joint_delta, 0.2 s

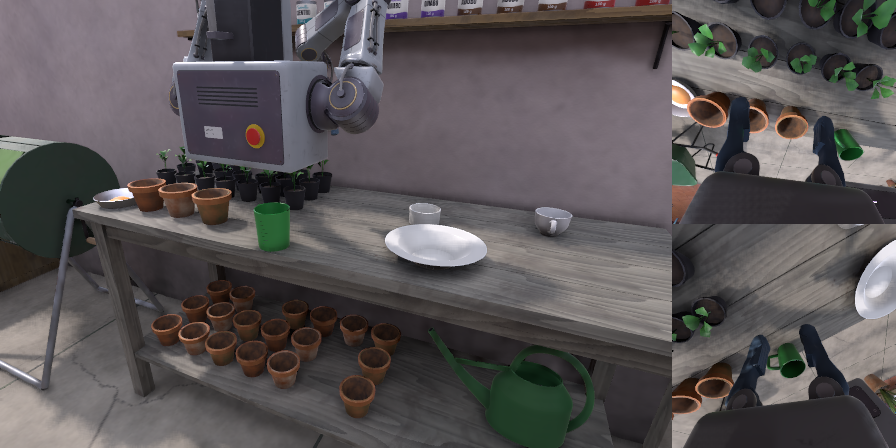R joints 151 -1 65 114 53 -52 30, 262 -42 1060, -3 -21 -98, -13 -97 21, 35. L joints 170 -18 -43 133 -31 -47 -19, 260 321 1074, 0 0 -100, 0 -100 0, 72. Torso joints 480. Base. Camera -698 -571 1223, 82 43 -38, 46 -89 0

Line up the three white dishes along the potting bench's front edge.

R468463425527530511510490 B500500500
